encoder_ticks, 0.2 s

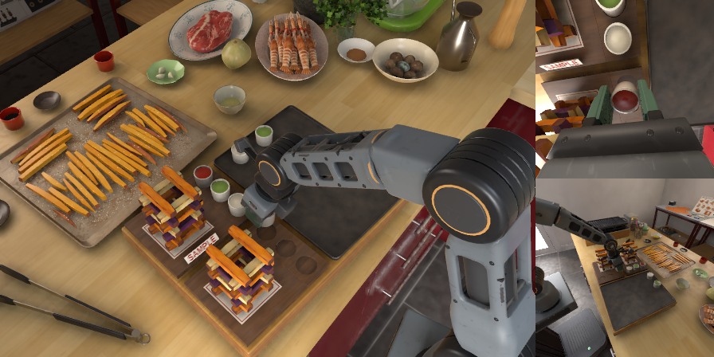R joints 14 14 115 0 35 0, 490 -108 127, 26 -6 -96, -25 -97 0, 40. Torso joints 535. Camera 196 384 930, 31 -54 -78, -87 -49 -1
2209,2206,3361,2051,2450,2048,40,535

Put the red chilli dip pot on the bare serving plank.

2205,2210,3365,2051,2443,2051,35,535
